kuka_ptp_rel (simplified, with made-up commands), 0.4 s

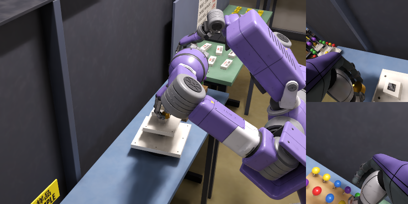R joints 134 69 -75 102 78 -82 33, 559 -329 216, 0 0 -100, 100 0 0, 28, tips 15 25 124, 24 68 125, 6 68 125, -10 40 66. L joints 157 16 -102 103 97 -111 139, 482 54 204, -1 0 -100, -50 -87 0, 19, tips 15 -30 124, 24 -63 125, 6 -65 125, -10 -43 56. Torso joints 300. Camera 50 1063 980, 36 -75 -55, -90 -44 2

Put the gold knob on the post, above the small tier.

R: PTP_REL {A1 -0.08, A2 -0.02, A3 -0.05, A4 0.04, A5 -0.06, A6 0.06, A7 0.07}
R: GRIP(28.5)
L: PTP_REL {A1 -0.66, A2 -10.09, A3 0.89, A4 -16.67, A5 -1.14, A6 -1.42, A7 -7.01}
L: GRIP(3.6)
L: SET_index({index_x 0.0, index_y -1.0, index_z 0.0})
L: SET_middle({middle_x 0.3, middle_y -0.1, middle_z 0.1})
